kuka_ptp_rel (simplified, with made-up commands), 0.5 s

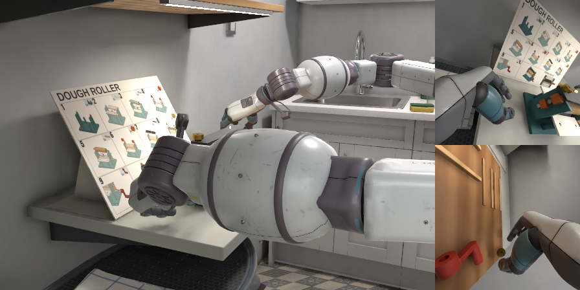R joints 134 49 -98 107 40 -64 18, 886 -233 925, 45 -54 -71, 78 63 1, 33, tips 21 21 153, 22 95 154, 9 54 93. L joints 112 88 -80 97 134 -49 24, 697 469 923, -6 -86 -51, -95 -10 28, 24, tips 22 -36 153, 30 -80 155, 6 -80 155. Torso joints 280. Base. Camera 235 1229 1249, 43 -87 -23, -90 -44 0

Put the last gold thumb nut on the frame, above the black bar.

R: PTP_REL {A1 -1.63, A2 1.13, A3 -0.01, A4 -1.56, A5 -0.85, A6 4.37, A7 -1.75}
R: GRIP(16.4)
R: SET_thumb({thumb_x -0.1, thumb_y 14.0, thumb_z 0.0})
R: SET_index({index_x 1.0, index_y -11.6, index_z 0.0})
L: GRIP(23.9)
